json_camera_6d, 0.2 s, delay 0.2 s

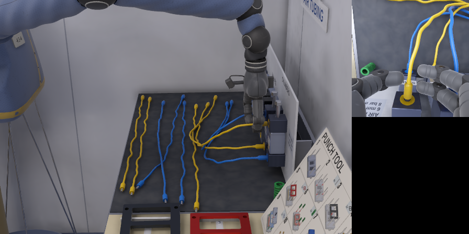R 231 29 1567, 5 92 39, 1 -40 92, 20, tips 0 -22 158, 15 21 160, -15 21 160. Base. Camera 821, -3 -92 -40
{"arm": {"position": [0.231, 0.029, 1.567], "rotation": [-0.999, 0.040, 0.028, 0.009, -0.395, 0.919], "gripper": 0.020, "thumb": [0.000, -0.022, 0.158], "index": [0.015, 0.021, 0.160], "middle": [-0.015, 0.021, 0.160]}, "base": [0.000, 0.000, 0.000]}

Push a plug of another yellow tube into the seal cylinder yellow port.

{"arm": {"position": [0.232, 0.029, 1.567], "rotation": [-0.999, 0.040, 0.027, 0.009, -0.395, 0.919], "gripper": 0.009, "thumb": [0.000, -0.017, 0.158], "index": [0.015, 0.014, 0.160], "middle": [-0.015, 0.014, 0.160]}, "base": [0.000, 0.000, 0.000]}
